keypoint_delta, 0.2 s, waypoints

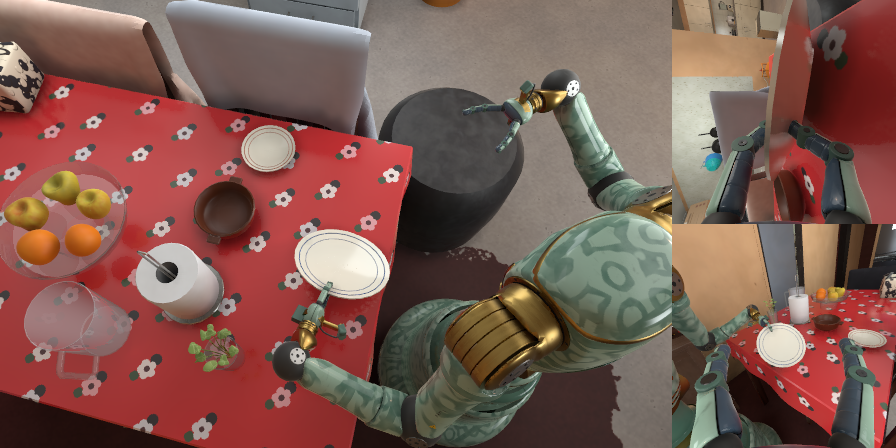R 260 695 474, -87 7 -48, -48 9 88, 83, tips 0 -50 96, 0 49 97. L -24 870 227, 37 35 86, -14 94 -32, 0, tips 0 6 93, 0 -1 96. Camera 959, -1 92 38, 100 1 0

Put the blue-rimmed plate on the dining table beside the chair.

R500500500 L505472509503481507501479504t500478485i500532459
